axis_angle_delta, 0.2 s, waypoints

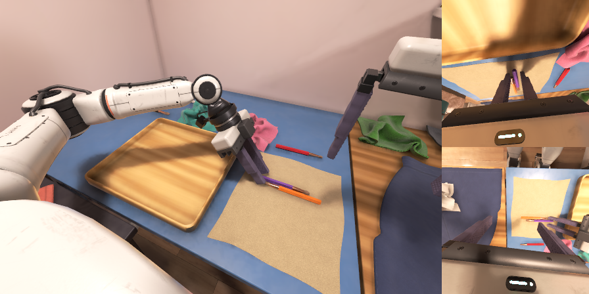R 436 -68 188, 0 0 -100, 0 100 0, 128. L 463 118 19, 7 -59 -81, 99 12 0, 28. Base. Head 32 42. Camera 141 44 399, 63 39 -67, 53 -85 0

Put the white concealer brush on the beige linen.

left position: -0.1 0.4 1.5
base: 0.0 0.0 0.0
head: 0.2 0.0
